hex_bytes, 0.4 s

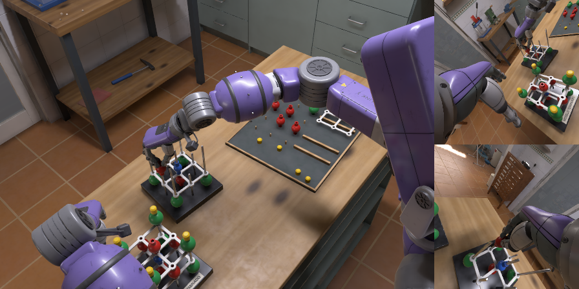R -200 805 701, -9 100 3, -99 -9 14, 2, tips 15 37 124, 24 53 125, 6 56 125, -10 43 56. L -271 701 410, 0 100 0, 30 0 -95, 96, tips 15 12 123, 21 -106 124, 4 -106 125, -13 -107 122. Base. Camera 978, -4 73 68, 100 6 0

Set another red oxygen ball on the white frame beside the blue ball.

8107DE979800800800FFF800800800800800800800800800800800800800800800800800800000800800800800800800800800800800800800800800800
